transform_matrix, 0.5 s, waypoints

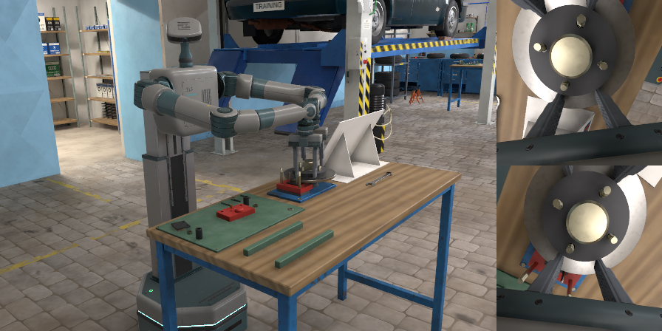R 653 87 72, 4 -3 -100, 92 38 2, 62. L 594 227 72, 1 6 -100, -92 -40 -3, 62. Base. Camera 1704 -1426 621, -65 72 -27, 75 66 -3
right matrix: -0.384 0.923 0.036 0.653 0.923 0.385 -0.029 0.087 -0.041 0.022 -0.999 0.072; gripper: 0.062
left matrix: 0.403 -0.915 0.006 0.594 -0.914 -0.402 0.058 0.227 -0.050 -0.029 -0.998 0.072; gripper: 0.062
base: 0.000 0.000 0.000

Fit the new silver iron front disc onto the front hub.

right matrix: -0.394 0.919 0.002 0.651 0.919 0.394 -0.002 0.088 -0.003 0.001 -1.000 0.077; gripper: 0.060
left matrix: 0.394 -0.919 0.009 0.589 -0.919 -0.394 0.003 0.233 0.001 -0.010 -1.000 0.074; gripper: 0.060
